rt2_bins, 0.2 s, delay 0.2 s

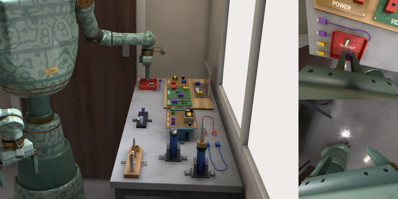R 318 -261 798, 0 0 -100, 0 -100 0, 110. L 37 652 888, -1 0 -100, 67 -74 -1, 17. Base. Camera 1349 -665 1501, -65 66 -38, 71 70 0

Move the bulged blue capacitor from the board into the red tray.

0 128 128 128 128 128 128 0 129 129 119 127 128 128 182 128 128 128
